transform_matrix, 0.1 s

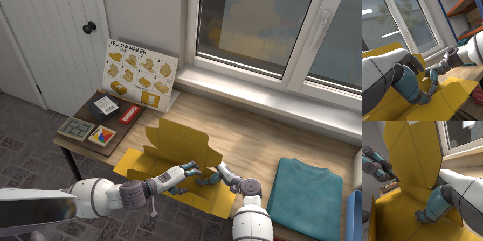R 754 -129 790, -27 79 -55, 81 49 31, 51, tips 22 23 153, 30 94 155, 6 94 155. L 649 -132 877, 52 -40 -76, -70 31 -64, 73, tips 21 -14 154, 30 -107 154, 6 -108 155. Base. Camera 101 -324 1895, 61 27 -75, 43 -90 3
right matrix: -0.518 0.811 -0.272 0.754 0.357 0.494 0.793 -0.129 0.777 0.314 -0.545 0.790; gripper: 0.051; thumb: 0.022 0.023 0.153; index: 0.030 0.094 0.155; middle: 0.006 0.094 0.155
left matrix: -0.492 -0.700 0.518 0.649 -0.863 0.310 -0.400 -0.132 0.120 -0.644 -0.756 0.877; gripper: 0.073; thumb: 0.021 -0.014 0.154; index: 0.030 -0.107 0.154; middle: 0.006 -0.108 0.155
base: 0.000 0.000 0.000

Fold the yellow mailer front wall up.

right matrix: -0.537 0.802 -0.260 0.754 0.356 0.495 0.793 -0.129 0.765 0.333 -0.552 0.777; gripper: 0.065; thumb: -0.003 0.008 0.150; index: 0.030 0.092 0.154; middle: 0.006 0.094 0.154
left matrix: -0.475 -0.743 0.472 0.647 -0.864 0.293 -0.408 -0.103 0.165 -0.602 -0.781 0.895; gripper: 0.070; thumb: 0.019 -0.014 0.153; index: 0.030 -0.105 0.154; middle: 0.006 -0.106 0.155
